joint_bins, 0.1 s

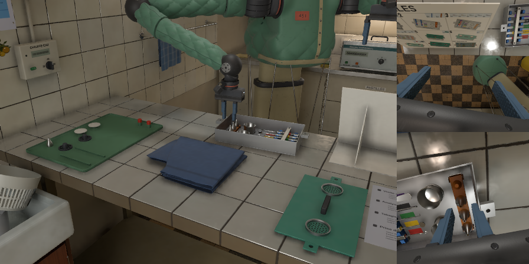R joints 78 91 -108 135 -113 69 84, 438 -466 86, 0 0 -100, -58 -81 -1, 31. L joints 93 31 -81 114 -84 98 -151, 657 4 397, 0 0 -100, -81 -59 0, 110. Torso joints 858. Base. Camera 1708 -849 589, -90 18 -40, 20 98 0

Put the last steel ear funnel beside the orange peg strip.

128 136 132 124 134 128 108 129 128 128 128 128 128 128 128 255 128 128 128 128
